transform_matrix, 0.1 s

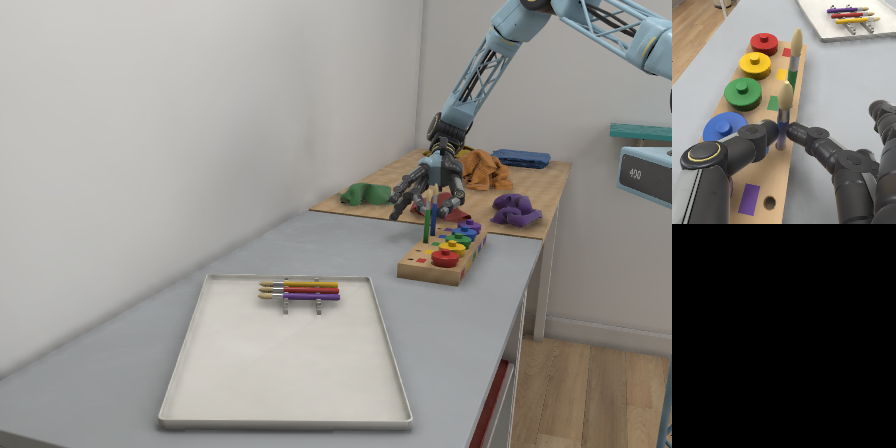R 407 -498 93, 32 76 -57, 93 -38 1, 6, tips 0 -17 175, 30 95 176, 0 12 178, -30 95 176. Base. Camera 962 1181 510, -18 -95 -25, -98 18 4
matrix: 0.207 0.925 0.317 0.407 0.527 -0.379 0.761 -0.498 0.824 0.010 -0.566 0.093; gripper: 0.006; thumb: 0.000 -0.017 0.175; index: 0.030 0.095 0.176; middle: 0.000 0.012 0.178; ring: -0.030 0.095 0.176
base: 0.000 0.000 0.000

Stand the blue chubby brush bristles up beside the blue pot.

matrix: 0.207 0.925 0.317 0.407 0.528 -0.379 0.760 -0.498 0.824 0.010 -0.567 0.092; gripper: 0.005; thumb: 0.000 -0.018 0.175; index: 0.030 0.096 0.176; middle: 0.000 0.012 0.177
